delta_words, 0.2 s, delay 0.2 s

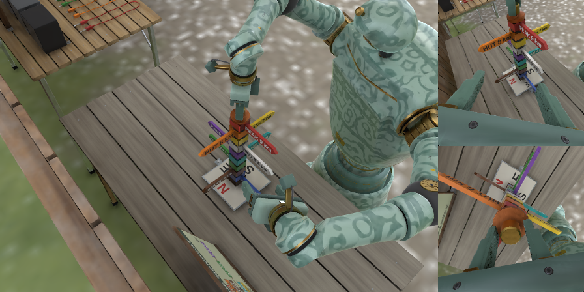R 54 775 683, 0 100 0, 14 0 99, 38. L 96 754 419, -23 53 82, 94 32 6, 76. Base. Camera 1871, -1 81 58, 100 1 0

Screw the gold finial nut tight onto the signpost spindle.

R right 0 ccw 55 L right 0 B500500500
